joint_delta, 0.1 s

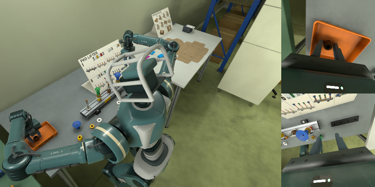R joints -33 116 48 102 -66 97 -150, 407 -369 1041, 0 0 -100, 0 -100 0, 46. L joints 99 56 -109 84 -83 79 -152, 510 365 844, 0 -1 -100, 3 -100 1, 35. Torso joints 310. Base. Camera -217 431 1734, 37 -60 -71, -81 -58 7

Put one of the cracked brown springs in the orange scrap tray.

L499500500500500499500504 B500500500
